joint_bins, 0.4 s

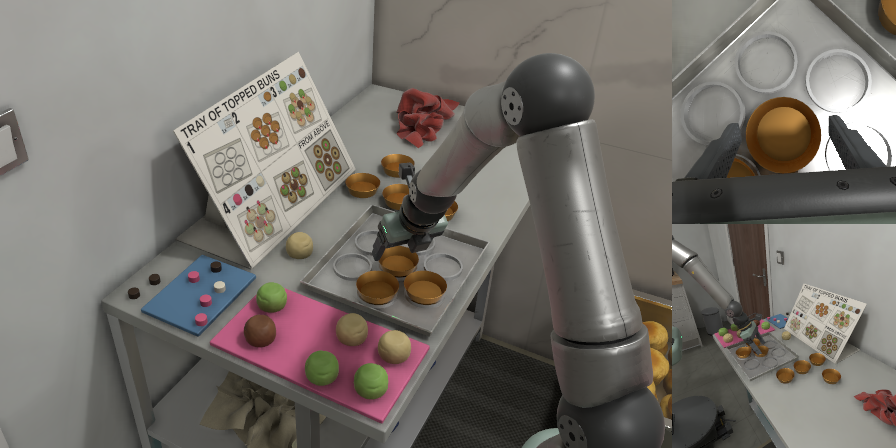R joints 28 28 -3 117 7 8 -6, 518 -282 49, 40 -24 -88, -52 -86 0, 84. Torso joints 470. Base. Camera -30 603 863, 50 -63 -59, -78 -62 0

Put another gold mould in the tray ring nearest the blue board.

141 151 128 63 126 189 120 217 128 128 128 128
